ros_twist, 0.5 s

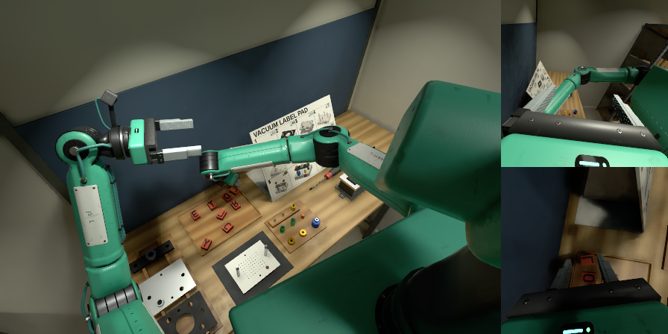R 689 -26 936, 26 -39 -88, -86 -50 -4, 50. L 518 106 1343, -13 -98 -16, -98 11 14, 110. Camera 78 161 1696, 62 -27 -73, -43 -90 -2

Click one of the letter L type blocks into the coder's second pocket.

right_twist: {linear: {x: 0.012, y: -0.003, z: -0.091}, angular: {x: 0.00, y: 0.00, z: -0.03}}
right_gripper: {position: 0.050}
left_twist: {linear: {x: 0.000, y: 0.000, z: 0.000}, angular: {x: 0.00, y: 0.00, z: 0.00}}
left_gripper: {position: 0.110}
